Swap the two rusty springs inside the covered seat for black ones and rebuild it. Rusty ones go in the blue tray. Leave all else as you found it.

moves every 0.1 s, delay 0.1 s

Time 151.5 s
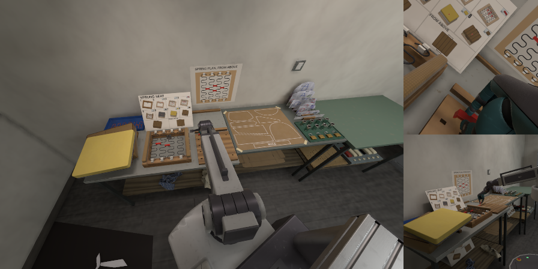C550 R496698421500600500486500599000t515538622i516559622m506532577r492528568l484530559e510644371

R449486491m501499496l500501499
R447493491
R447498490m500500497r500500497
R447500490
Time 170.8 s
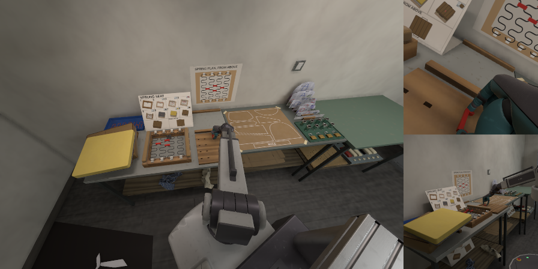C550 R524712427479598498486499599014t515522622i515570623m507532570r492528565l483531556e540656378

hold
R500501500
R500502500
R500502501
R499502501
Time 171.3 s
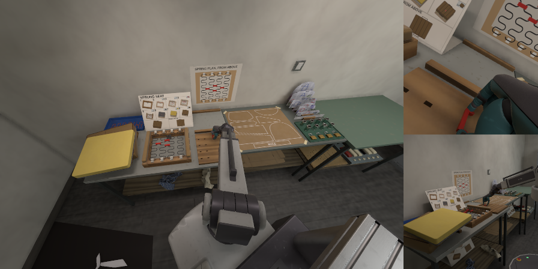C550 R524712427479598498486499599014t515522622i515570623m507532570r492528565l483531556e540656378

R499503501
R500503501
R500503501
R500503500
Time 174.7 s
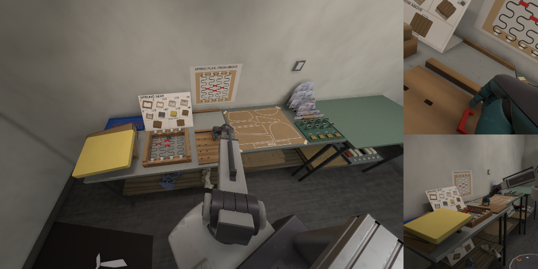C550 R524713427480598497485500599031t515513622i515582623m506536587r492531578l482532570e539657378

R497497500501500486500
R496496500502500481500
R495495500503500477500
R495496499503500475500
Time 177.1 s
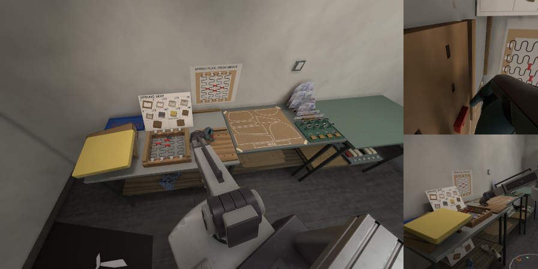C550 R522713427578562510487500599031t515513622i515582623m506536587r492531578l482532570e496668373

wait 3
R500501500
hold
R500502501
R500502501
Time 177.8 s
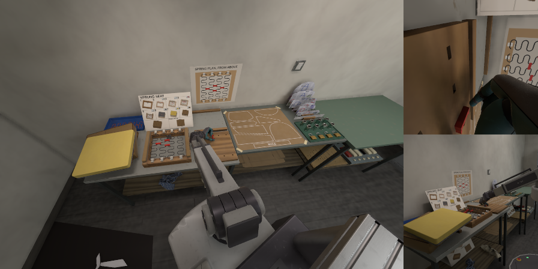C550 R522713427578562510487500599031t515513622i515582623m506536587r492531578l482532570e496669374

R500502501
R500503500
R500503500
R500503501
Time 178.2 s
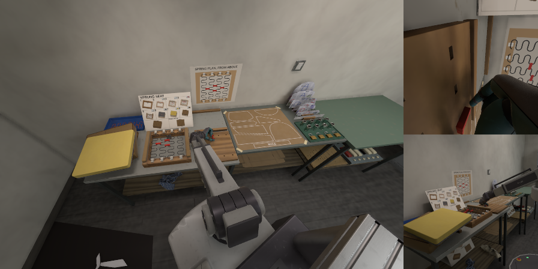C550 R522714427578562510487500599031t515513622i515582623m506536587r492531578l482532570e496670373

R500503501
R500503501
R500500501t502500500
R500499501
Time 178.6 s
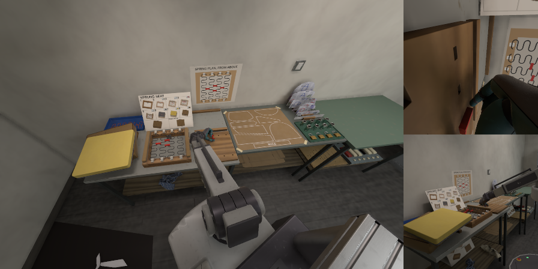C550 R522715427578561510487500599031t513513622i515582623m506536587r492531578l482532570e496670374

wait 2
Rt502500500
hold
R500500500t501503500i500496500
Rt500504500i500494500
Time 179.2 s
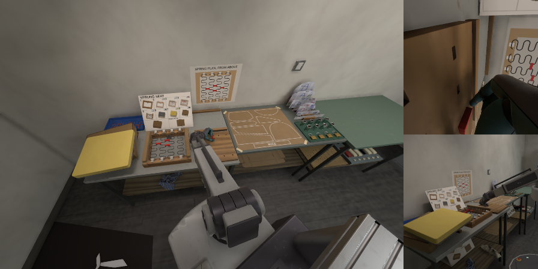C550 R522715427578562510487500599031t515513622i515582623m506536587r492531578l482532570e496670374

R500499501t500504500i500494500
Ri500495500
Ri500495500
Rt500501500i500496500
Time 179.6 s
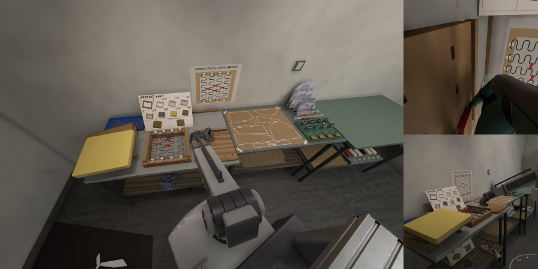C550 R522714427578562510487500599023t515517622i515575623m506536587r492531578l482532570e496670374

Rt500502500i500496500
Rt500503500i500496500
Rt500504500i500496500
Rt500505500i500495500
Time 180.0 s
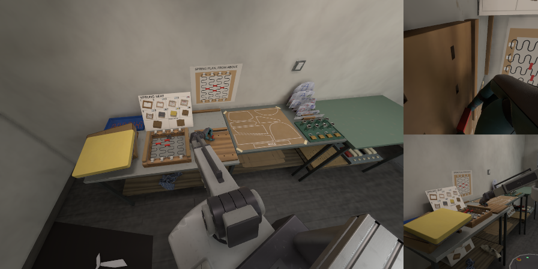C550 R522714427578562510487500599019t515519622i515571623m506536587r492531578l482532570e496670374

Rt500503499i500497499
Rt501509498i501491499m500499497r500499497l501500498
Rt501514496i502485497m500498496r500499496l501499496
R500498500t501515496i502485497m500498496r500499496l502499496
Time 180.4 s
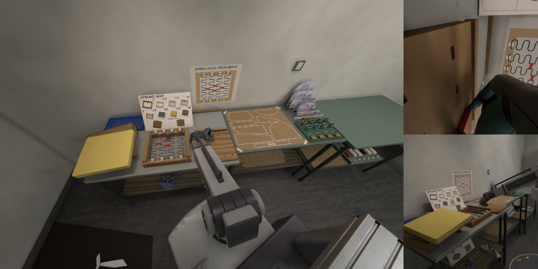C550 R522714427578562510487500599017t515520622i515569623m506536585r492531577l482532569e496670374

R500494500t501518496i502483497m500498496r500499496l502499496
R500489500500500501500m500498496r500499496l501499496
R499487501500500505500m500499496r500499496l501499496
R499488501499500511500t502517496m501499496r500499496l501499496
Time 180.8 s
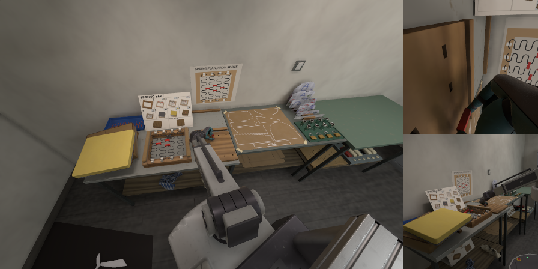C550 R522711427577563510487500599015t515520622i515568623m506533580r492529573l483531564e496667373

R500492501497500517500m501499496r500499496l501500497
R500496500497500522500i502485497m500499496r500499496l500500497
R500498501497500525500m500499496r500499496
R500498501497499526500m500499496r500500496l500501498
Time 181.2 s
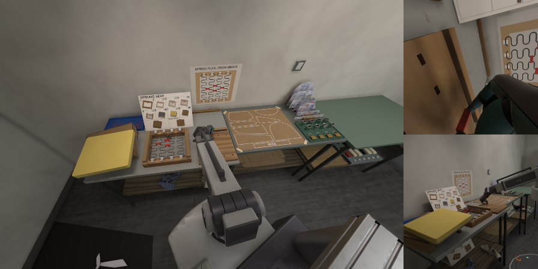C550 R521709426555583507487501599015t515520622i515567623m507532575r492528568l484530559e506656373

R500498501497499527500
R500497501497500527500t501518496m500500497r500500497l500501499
R500498501497500527500
R500499501497500527500
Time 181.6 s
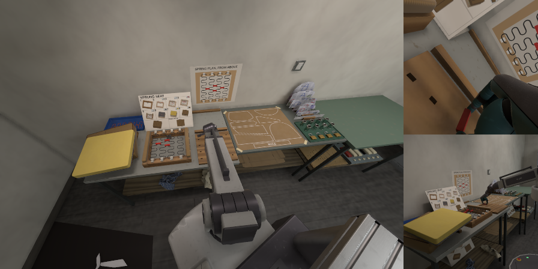C550 R519708426520598502486500599015t515520622i515567623m507532572r492528565l483531557e519651375

R501500501496500527500m500501498r499501498
R501500501496499527500
R500500501497499527500
R500501501497500527500
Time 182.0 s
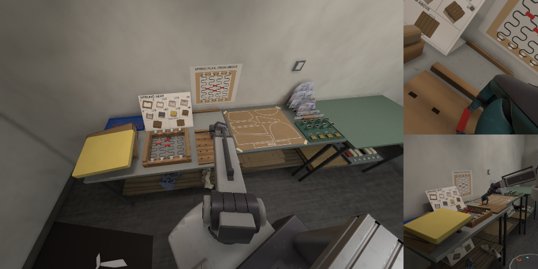C550 R518708426487599498486500599015t515520622i515567623m507533570r492529564l483531557e530651377

R500502501496500527500
R500503500497499525500
R500504500498499520500
R500506501498500514500
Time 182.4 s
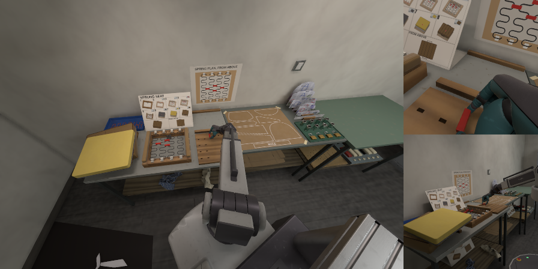C550 R517708426450586493485499599015t515520622i515567623m507533570r492529564l483531556e546659379

R500510501
R499510500499500502500
R499506500
hold
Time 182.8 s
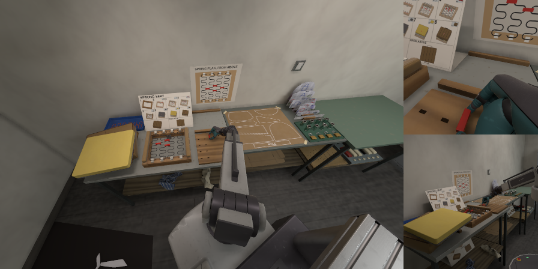C550 R517711426445583492485500599015t515520622i515567623m507533570r492529564l483531556e548663380

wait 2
R499501500
hold
R499502501
R500503501
R500503501
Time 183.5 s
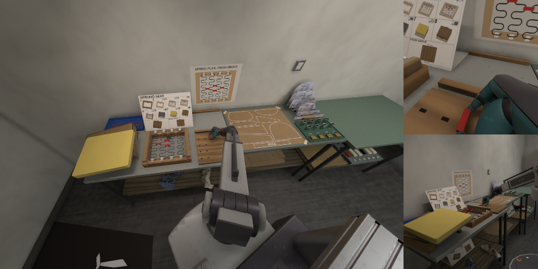C550 R517712426445583492485500599015t515520622i515567623m507533570r492529564l483531556e548663380

R500503501
R499503501
R499503500
R499503500
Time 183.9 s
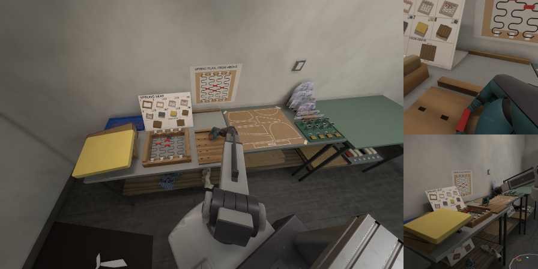C550 R517713426445583492485500599015t515520622i515567623m507533570r492529564l483531556e548664381

R500499501
hold
R499500501
hold
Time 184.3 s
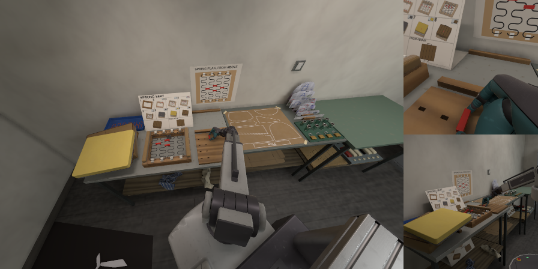C550 R517713426445583492485500599015t515520622i515567623m507533570r492529564l483531556e548664381

hold
hold
Rt500509498i501492499r500500499
Rt500501500i500499500r500500501
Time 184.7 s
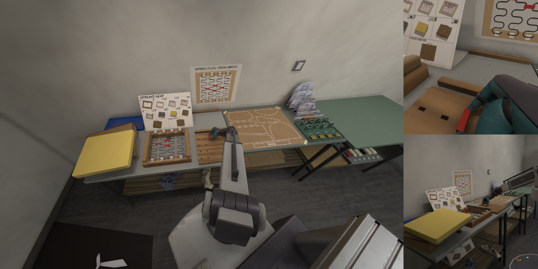C550 R517713426445583492485500599016t515520622i515567623m507533570r492529564l483531556e548664381

Rt500499500i500501500r499500500
Rr500500499
Rt500500499i500501500r500500499
Rt500499500i500501500
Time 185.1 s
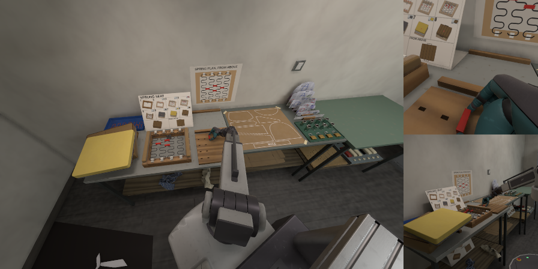C550 R517713426445583492485500599018t515518622i515569623m507533570r492529565l483531557e548664381

Rt500496500i500505500m500500501r500500501l500500501
Rt500493500i500512500m500502505r500500504l499501504
Rt500493500i500513500m499501510r500502509l500500505
Rt500496500i500508500m499502512l500500509
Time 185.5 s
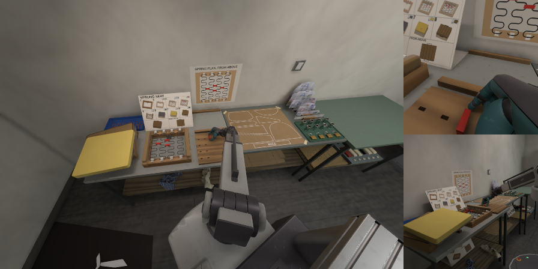C550 R517713426445583492485500599028t515513622i515577623m507534573r492529568l482532559e548664381

Rt500500499r499502508l500501507
Rt500502500m500501503l500501506
Rt500502500m500501503l500500504
Rm500501503l500500504
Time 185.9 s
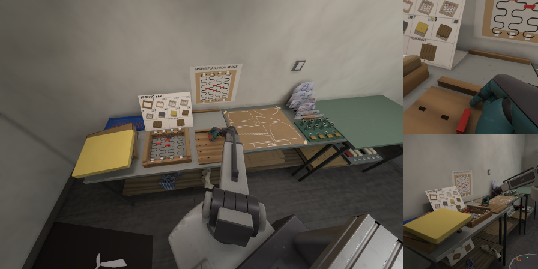C550 R517713426445583492485500599032t515512622i515582623m506535584r491531577l482532568e548664381

Rt500501500r500500501l500501502
Rm500501502l500501502
hold
hold
Rr500500499
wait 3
R500495500
R500490500t500501500i500501500
R499487501501497499500t500505500i500498500
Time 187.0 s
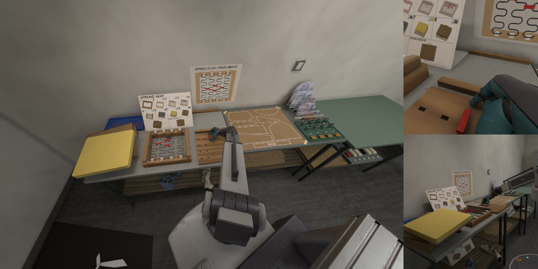C550 R517713426445583492485500599031t515513622i515582623m506536586r491531579l482532570e548664380

R499487501502494499500t500508500i500494500
R499490501504488497500t500510500i500491500
R499494502506481495500t500508500i500491500
R498497502509475493500i500492500
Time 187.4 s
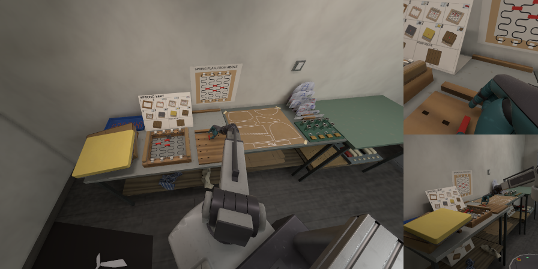C550 R517707426448585490476497597022t515520622i515577623m506536586r491531579l482532570e548659382

R498497502510471493500t500503500i500493500
R498496501510469492500
R498496501510468492500t500503500
R497495501511467492500t500502499i500496499
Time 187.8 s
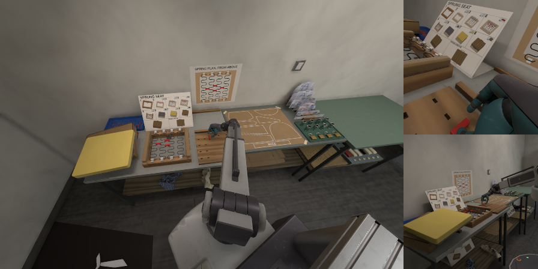C550 R517706426463591484440489579012t515525622i515568623m506536586r491531579l482532570e551657391

R497495501511467492500t501507498i501492499m500499498r500499497l501500499
R497496500511468491500t500502500i500501500m500500501r500500499l500500501
R498496500510468491500t500503500i500499500m500499500r500500499l500500501
R498497500510469492500t499499501i499504500m500500501
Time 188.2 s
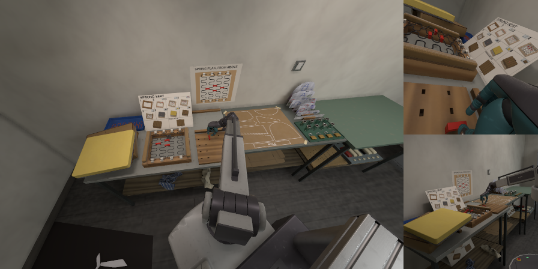C550 R516704426484598488407489535005t515530621i516564622m506536586r491531578l482532570e548652403

R498497501509472493500
R498497500507477494500
R498498500506482495500t500499500
R499499500504488496500
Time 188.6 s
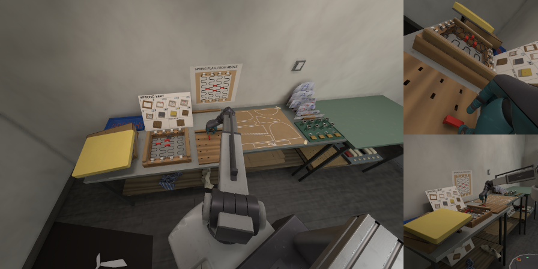C550 R516703426496600496400496500007t515529622i515566623m506536587r491531578l482532570e544649408

R499499500502493498500
R499499501501497499500
R499500501
hold
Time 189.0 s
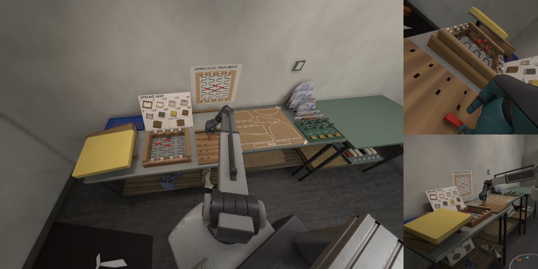C550 R516703426500600500401500488007t515529622i515566623m506536587r491531578l482532570e542648409

hold
R500503499
R499507498
R498511497500499499500
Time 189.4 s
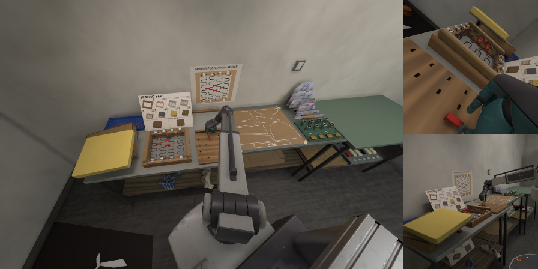C550 R516704426500600500401500488007t515529622i515566623m506536587r491531578l482532570e542649409

R498514496
R499515497
R499514499499500500500
R500511501
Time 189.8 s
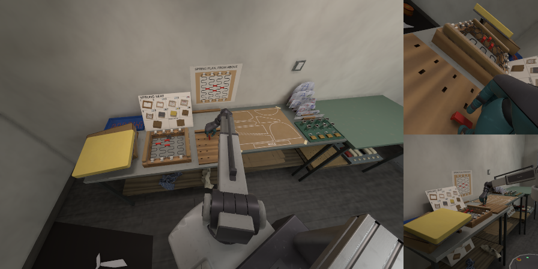C550 R516710425500600500401500487007t515529622i515566623m506536587r491531578l482532570e541654408

R500508501t500501500i500498500
R500505500t500505500i501495499
hold
R499501501t500504500
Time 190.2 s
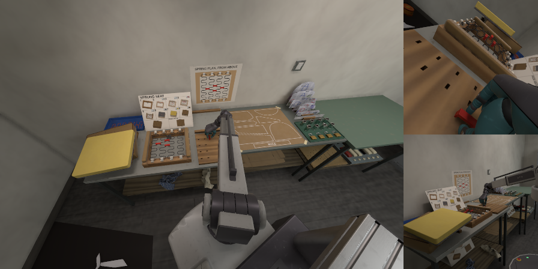C550 R516712424500600499401500487003t515531622i516563622m506536587r491531578l482532570e541656408

Rt500504500i499502500
Rt500504500i499504501
hold
Rt500504500
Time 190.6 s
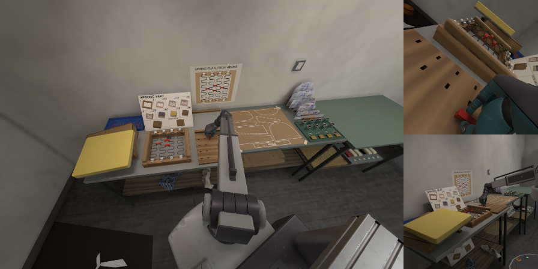C550 R516712425500600500401500487000t515536622i515564622m506536587r491531578l482532570e541656408

Rt500504500i500498500
Ri501496499
Rt500504500i501495499
Rt500502499i500498500
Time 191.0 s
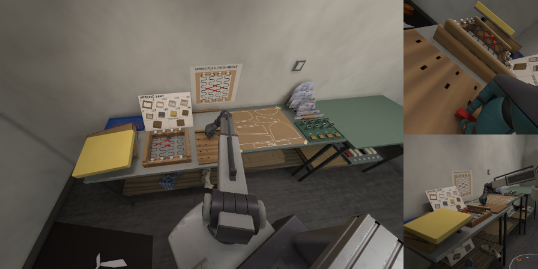C550 R516712425500600500401500487000t515538622i516563622m506536587r491531578l482532570e541656408

Rt501510496i501493499m500499497r500499497l501500499
R500499500t502516492i502486496m500498496r500499496l501499496
R500495500t502517492i503483495m500498496l502499496
R499489500500501500500t502517493i503482495m500498496r500499496l502499496
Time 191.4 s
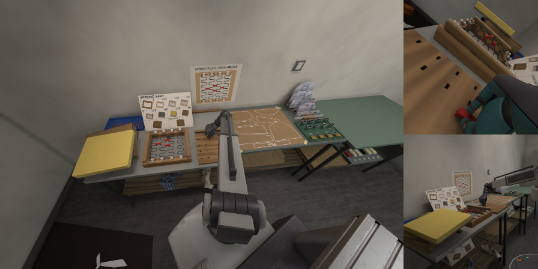C550 R516711425500600500401500487000t516540621i516562622m506535585r491530575l483531567e541655408

R497482500500504500500m500498496r500499496l502500496
R494479499500508500500m500498496r500499496l501499496
R488482497500517500500t502517492m500498496r500499496l501499496
R483488495500525500500t502518492i502484495m501499496r500499496l500499496
